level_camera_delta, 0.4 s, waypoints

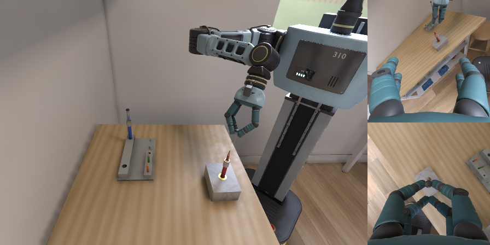R 188 341 477, -24 87 -42, -86 0 50, 8, tips 19 -12 130, 19 12 131, -19 6 130, -19 -6 130. L 474 231 311, -81 57 16, 46 43 78, 112, tips 19 66 131, 19 -66 131, -19 -66 131, -19 66 131. Base. Camera 551, 4 56 83, 100 -8 0

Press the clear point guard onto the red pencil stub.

R489513482501500499492t500506497i500488495m500491495r500509495 L500500500500500500500 B500500500
